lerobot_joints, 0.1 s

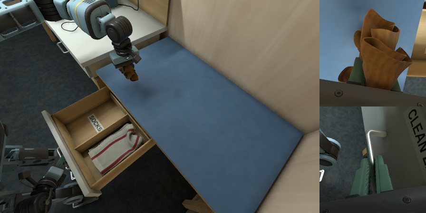R joints 32 48 -83 131 -1 -28 -34, 165 -11 720, 18 81 -55, 74 26 62, 10. L joints 118 39 -94 91 92 -83 -29, 560 204 922, 2 -6 -100, -99 -16 -1, 17. Torso joints 408. Base. Camera 487 -290 1426, 24 47 -85, 93 -37 6
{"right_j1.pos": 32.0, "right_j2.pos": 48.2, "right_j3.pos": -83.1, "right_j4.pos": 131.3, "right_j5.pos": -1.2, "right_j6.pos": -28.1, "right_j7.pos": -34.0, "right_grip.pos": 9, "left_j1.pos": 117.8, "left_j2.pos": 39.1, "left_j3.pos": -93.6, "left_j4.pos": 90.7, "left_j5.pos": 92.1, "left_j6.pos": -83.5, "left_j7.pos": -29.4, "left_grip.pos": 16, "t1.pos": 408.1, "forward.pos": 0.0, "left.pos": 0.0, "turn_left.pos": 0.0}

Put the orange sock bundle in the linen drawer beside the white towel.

{"right_j1.pos": 31.1, "right_j2.pos": 48.2, "right_j3.pos": -83.0, "right_j4.pos": 131.0, "right_j5.pos": -1.6, "right_j6.pos": -27.4, "right_j7.pos": -33.6, "right_grip.pos": 0, "left_j1.pos": 117.5, "left_j2.pos": 43.9, "left_j3.pos": -93.9, "left_j4.pos": 105.2, "left_j5.pos": 91.1, "left_j6.pos": -83.1, "left_j7.pos": -19.7, "left_grip.pos": 8, "t1.pos": 410.0, "forward.pos": 0.0, "left.pos": 0.1, "turn_left.pos": 0.0}
